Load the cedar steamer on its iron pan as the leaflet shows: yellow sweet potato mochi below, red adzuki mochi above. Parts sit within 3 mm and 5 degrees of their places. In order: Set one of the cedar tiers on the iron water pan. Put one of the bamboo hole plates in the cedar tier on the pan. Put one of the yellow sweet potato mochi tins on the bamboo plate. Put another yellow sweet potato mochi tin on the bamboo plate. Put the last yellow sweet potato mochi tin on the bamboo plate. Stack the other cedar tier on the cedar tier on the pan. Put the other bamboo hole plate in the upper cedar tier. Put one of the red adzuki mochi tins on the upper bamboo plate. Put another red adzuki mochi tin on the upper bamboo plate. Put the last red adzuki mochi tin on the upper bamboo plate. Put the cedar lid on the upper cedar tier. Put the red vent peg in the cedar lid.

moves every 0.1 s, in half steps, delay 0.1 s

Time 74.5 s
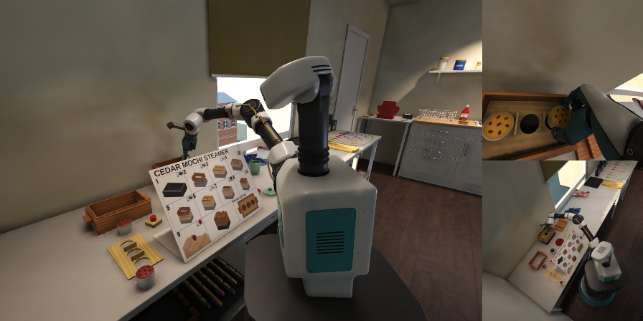C520 R427594527486599493472503596027t514517624i515573625m506545563r490543556l478542551e514529477

R502508497
R504508498
R504510498
R502512497
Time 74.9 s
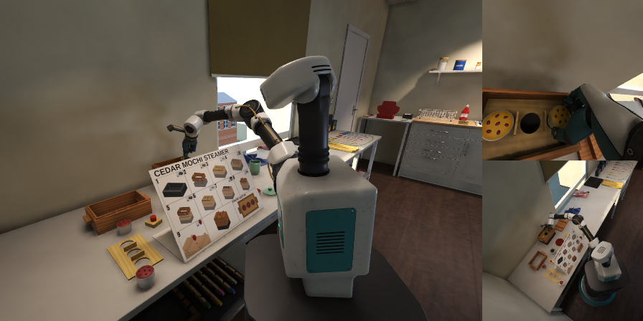C520 R427597527486599493472503596027t514517624i515573625m506545563r490543556l478542551e513530477

R502514497
R502514497
R502514497
R502512497
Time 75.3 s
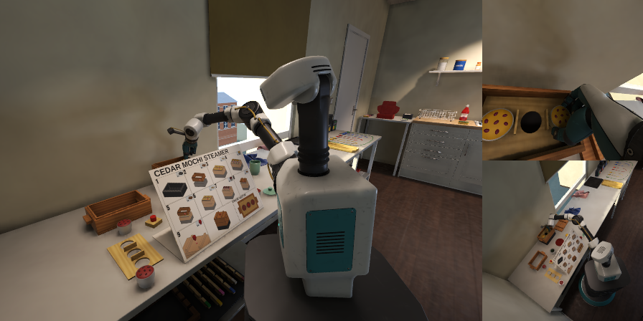C520 R426600527486599493472503596027t514517624i515573625m506545563r490543556l478542551e513531477

hold
hold
hold
Rt501507499i501494499
Rt500499500i500499500
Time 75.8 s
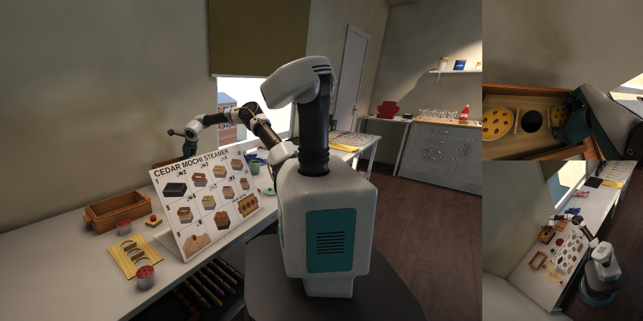C520 R426602527486599493472503596027t514517624i515573625m506545563r490543556l478542551e513532478

Rt500498500i500502500
Rt500496500i500504500
Rt500494500i500509500m500499503r500499502l500499501
Ri500510500m500500506r500499504l501498505
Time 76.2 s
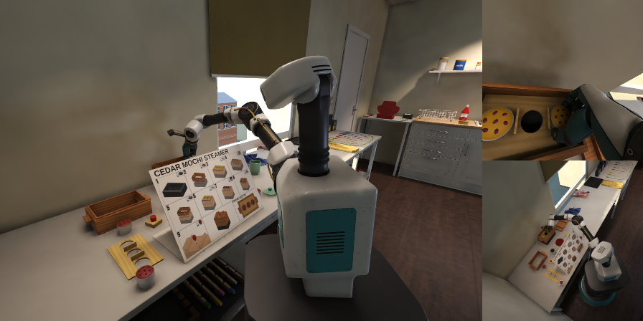C520 R426602527486599493472503596031t514514624i515575625m506545563r490543556l478542551e513532478

Rt501499500i500509500m500500506l500499503
Ri500506500m500500506r500499506l501498503
R504486498500504503500m500499505l501498503
R504466498500512503500m500499504r500499505
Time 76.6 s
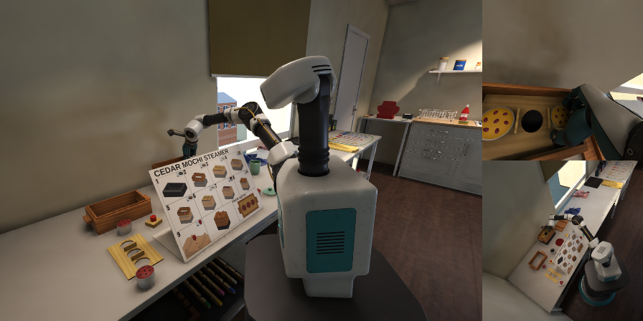C520 R426602527486599493472503596039t515510624i515585625m506544570r490541561l478540555e513532478

R505440496499522504500i500500501r500500502
R506418495501532506500r500500502l500500502
R512416491501538508500i500497500m500500501
R517422487501540508500
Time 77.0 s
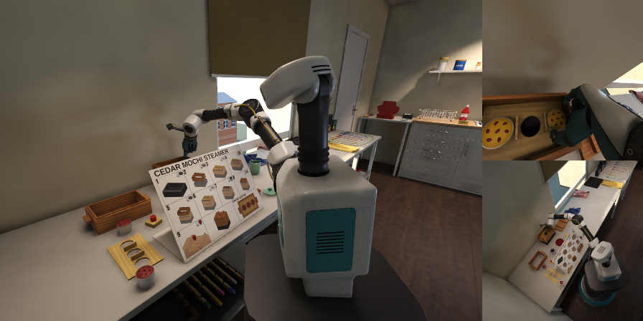C520 R427593527483598495483503599039t515511624i515587626m506543574r490540565l479538558e513528476

R524438485502542507500i500497499l500501501
R527452483504542505500i500499500
R533466482505542506500
R537478477505542506500
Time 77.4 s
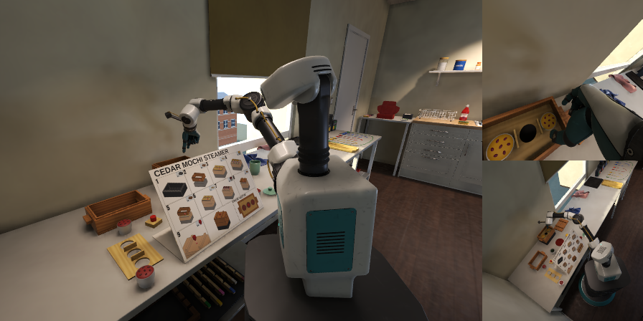C520 R430581525477597502510501599037t515511624i515583625m506543574r490540566l478539560e513522472

R539488477505542506500
R542496474505542506500
R543502475506542505500
R546508474508542506500
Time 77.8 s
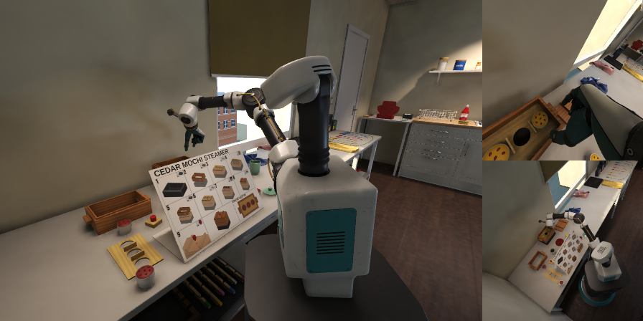C520 R437579522475596512537499593037t515511624i515583625m506543574r490540566l478539560e515518470

R546514474508542506500
R549520471508542506500
R549524471506542505500
R549526471506542505500
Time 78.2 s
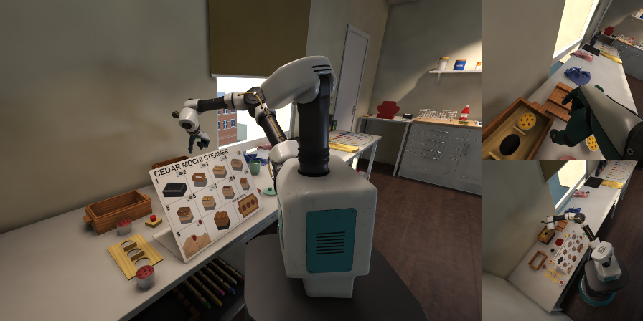C520 R445582518476594523561496579037t515511624i515583625m506543574r490540566l478539560e517517470

R547526473508542503500
R549526471508542503500
R549526471508542503500
R549526471508542506500
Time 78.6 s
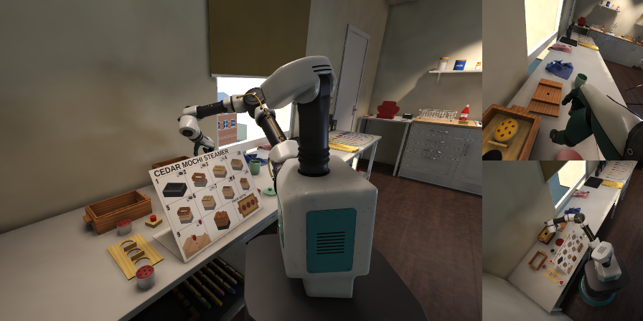C520 R454587513481592534580495560037t515511624i515583625m506543574r490540566l478539560e516518471

R547528473508542506500
R549528471506542505500
R547528473506542505500
R549528471506544505500
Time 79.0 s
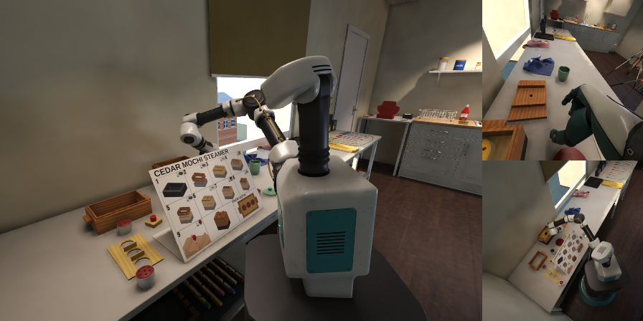C520 R463593509488589543593495536037t515511624i515583625m506543574r490540566l478539560e516521472

R549528471508542506500
R551530471508542506500
R550532472509540504500
R550538472506540505500
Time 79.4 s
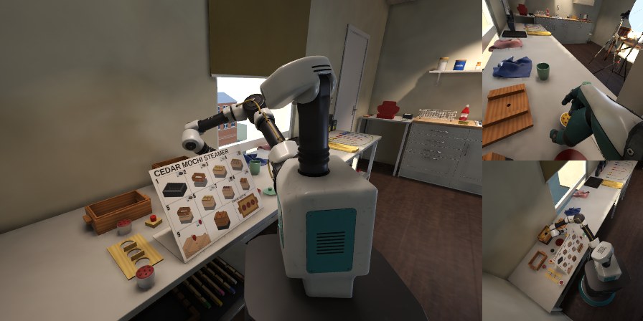C520 R472599504498587549600498509037t515511624i515583625m506543574r490540566l478539560e517525475

R542546477505534504500
R527554483503522502500
R514546491502512501500
hold
